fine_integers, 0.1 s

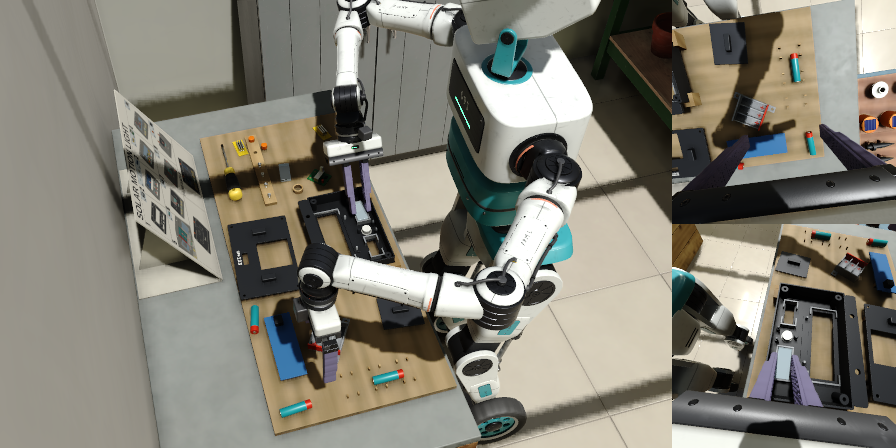R 352 -35 910, -3 50 -86, 100 7 1, 24. L 526 365 984, 0 0 -100, -8 100 0, 128. Base. Camera 665 1165 2312, -13 -63 -76, -98 20 0
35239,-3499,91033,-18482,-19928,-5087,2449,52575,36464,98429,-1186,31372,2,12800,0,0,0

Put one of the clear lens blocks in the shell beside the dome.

35343,-3483,90615,-18446,-19837,-5019,0,52592,36469,98417,-1186,31374,-1,12800,-23,0,-5
